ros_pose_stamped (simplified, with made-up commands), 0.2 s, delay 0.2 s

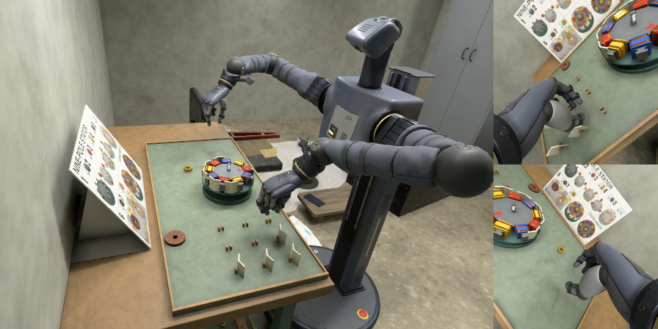R 480 -289 175, 0 1 -100, 92 39 0, 20, tips 15 22 124, 15 72 126, 6 44 74, -10 40 66, -21 39 59. L 434 174 91, 2 -1 -100, -98 20 -2, 16, tips 15 -32 124, 24 -62 125, 6 -62 125, -10 -41 66, -21 -39 60. Base. Camera 795 808 628, -34 -81 -48, -93 34 9
right_pose: {position: {x: 0.4804, y: -0.2893, z: 0.1750}, orientation: {x: -0.552, y: -0.834, z: -0.003, w: 0.001}}
right_gripper: {position: 0.0202}
right_thumb: {thumb_x: 0.0148, thumb_y: 0.0224, thumb_z: 0.1241}
right_index: {index_x: 0.0149, index_y: 0.0718, index_z: 0.1257}
right_middle: {middle_x: 0.0063, middle_y: 0.0435, middle_z: 0.0740}
right_ring: {ring_x: -0.0102, ring_y: 0.0403, ring_z: 0.0657}
right_little: {little_x: -0.0214, little_y: 0.0390, little_z: 0.0593}
left_pose: {position: {x: 0.4341, y: 0.1741, z: 0.0913}, orientation: {x: -0.633, y: 0.774, z: -0.009, w: 0.002}}
left_gripper: {position: 0.0158}
left_thumb: {thumb_x: 0.0150, thumb_y: -0.0315, thumb_z: 0.1239}
left_index: {index_x: 0.0241, index_y: -0.0622, index_z: 0.1250}
left_middle: {middle_x: 0.0063, middle_y: -0.0625, middle_z: 0.1253}
left_ring: {ring_x: -0.0103, ring_y: -0.0406, ring_z: 0.0661}
left_little: {little_x: -0.0210, little_y: -0.0387, little_z: 0.0597}
base: {forward: 0.0000, left: 0.0000, turn_left: 0.000}

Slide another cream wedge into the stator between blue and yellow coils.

right_pose: {position: {x: 0.4805, y: -0.2893, z: 0.1749}, orientation: {x: -0.553, y: -0.834, z: -0.003, w: 0.001}}
right_gripper: {position: 0.0197}
right_thumb: {thumb_x: 0.0146, thumb_y: 0.0225, thumb_z: 0.1241}
right_index: {index_x: 0.0147, index_y: 0.0718, index_z: 0.1257}
right_middle: {middle_x: 0.0060, middle_y: 0.0431, middle_z: 0.0743}
right_ring: {ring_x: -0.0103, ring_y: 0.0403, ring_z: 0.0653}
right_little: {little_x: -0.0207, little_y: 0.0389, little_z: 0.0588}
left_pose: {position: {x: 0.4236, y: 0.2208, z: 0.0752}, orientation: {x: -0.703, y: 0.711, z: 0.000, w: 0.003}}
left_gripper: {position: 0.0157}
left_thumb: {thumb_x: 0.0150, thumb_y: -0.0314, thumb_z: 0.1239}
left_middle: {middle_x: 0.0063, middle_y: -0.0625, middle_z: 0.1252}
left_ring: {ring_x: -0.0103, ring_y: -0.0405, ring_z: 0.0654}
left_little: {little_x: -0.0206, little_y: -0.0387, little_z: 0.0597}
